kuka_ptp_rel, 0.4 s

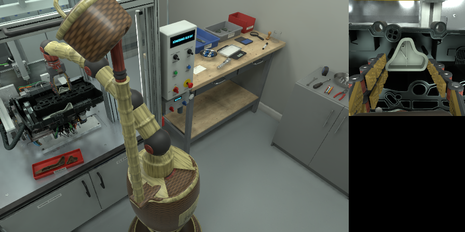R joints -3 42 10 48 0 81 10, 795 50 1053, -3 1 -100, -12 -99 0, 71. Torso joints 169. Base. Camera -534 553 1973, 48 -57 -67, -75 -66 2

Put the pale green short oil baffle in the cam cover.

PTP_REL {A1 0.15, A2 1.95, A3 -0.60, A4 -1.57, A5 0.26, A6 2.06, A7 0.29}
GRIP(63.0)
